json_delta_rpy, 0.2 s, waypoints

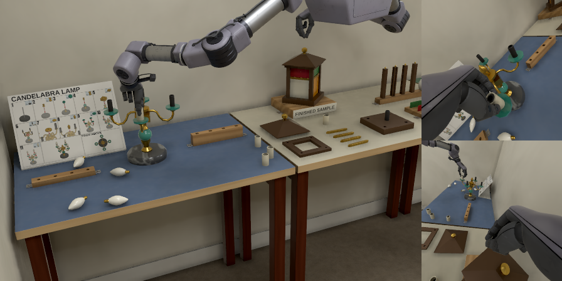R 395 -256 376, -21 25 -94, 66 75 5, 0, tips 15 41 124, 21 52 125, 5 49 125, -12 41 60, -27 39 55. L 446 617 244, 2 -2 -100, -82 58 -3, 20, tips 15 -29 124, 22 -65 125, 5 -63 125, -12 -43 56, -28 -40 51. Base. Camera -996 1482 831, 71 -58 -40, -65 -75 -5

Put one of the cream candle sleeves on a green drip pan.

{"right": {"position": {"x": -0.1, "y": -0.1, "z": 0.0}, "thumb": {"thumb_x": 0.9, "thumb_y": 3.9, "thumb_z": -1.1}, "index": {"index_x": 0.0, "index_y": -2.2, "index_z": -0.7}, "middle": {"middle_x": 0.0, "middle_y": -0.3, "middle_z": -0.8}, "ring": {"ring_x": 0.1, "ring_y": 0.0, "ring_z": 0.1}, "little": {"little_x": 0.0, "little_y": 0.0, "little_z": 0.1}}, "left": {"position": {"x": -0.2, "y": -0.1, "z": -0.4}, "grip": 0.21, "thumb": {"thumb_x": 0.1, "thumb_y": 0.4, "thumb_z": -0.2}, "index": {"index_x": 0.0, "index_y": -0.4, "index_z": -0.4}, "middle": {"middle_x": 0.0, "middle_y": -0.5, "middle_z": -0.1}, "ring": {"ring_x": 0.1, "ring_y": -0.1, "ring_z": 0.0}, "little": {"little_x": 0.4, "little_y": 0.7, "little_z": 0.6}}, "base": {"forward": -0.1, "left": 0.2, "turn_left": 0.0}}
